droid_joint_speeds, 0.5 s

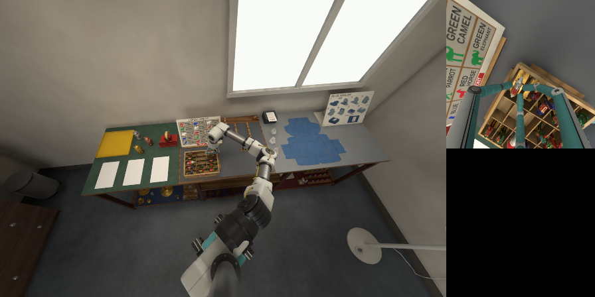R joints 35 60 -34 85 -115 81 48, 559 -417 70, 17 3 -98, -79 60 -12, 22, tips 0 -27 201, 11 5 199, -11 5 200. Torso joints 390. Base. Head -44 58. Camera 42 -59 1141, 38 -36 -85, -69 -72 0

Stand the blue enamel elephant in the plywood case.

[-0.22, 0.43, 0.12, 0.02, 0.36, -0.03, -0.24, 0.75, 0.000, 0.003, -0.002, 0.014, 0.009, 0.000, -0.014, 0.008, -0.002, 0.000, 0.000, 0.000, 0.000, 0.00, 0.00]
